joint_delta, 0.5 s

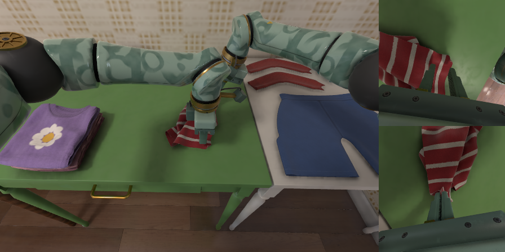R joints 104 15 -99 53 -95 87 -171, 659 -80 864, 0 31 -95, 0 95 31, 2. L joints 107 4 -103 83 -112 92 -42, 505 -39 839, 0 -2 -100, -100 4 0, 28. Torso joints 218. Base. Head 0 50. Camera 198 0 1247, 64 0 -77, 0 -100 0

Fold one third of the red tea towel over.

R496502501506499494505498 L473480485464491482496500 B500500500
